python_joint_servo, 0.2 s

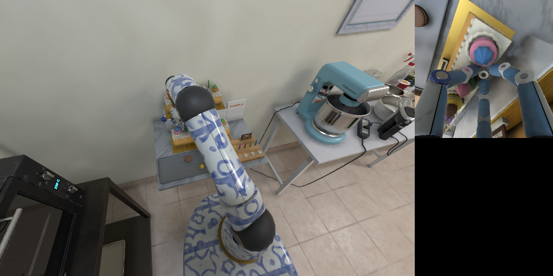R joints -21 45 -15 74 12 62 5, 608 121 104, -1 0 -100, 100 0 -1, 19, tips 0 -17 147, 15 9 147, -15 9 147. Torso joints 525. Base. Head -14 51. Camera 14 132 723, 61 -16 -78, -25 -97 0
arm.servo_j([-0.369, 0.791, -0.254, 1.295, 0.203, 1.087, 0.090])
arm.gripper.move(0.019)
arm.move_thumb(0.000, -0.017, 0.147)
arm.move_index(0.015, 0.009, 0.147)
arm.move_middle(-0.015, 0.009, 0.147)
torso.move(0.525)
base.move(0.000, 0.000, 0.000)
head.move(-0.251, 0.892)

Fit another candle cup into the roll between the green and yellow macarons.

arm.servo_j([-0.370, 0.768, -0.257, 1.284, 0.197, 1.120, 0.094])
arm.gripper.move(0.025)
arm.move_thumb(0.000, -0.021, 0.147)
arm.move_index(0.018, 0.011, 0.147)
arm.move_middle(-0.018, 0.010, 0.147)
head.move(-0.248, 0.891)
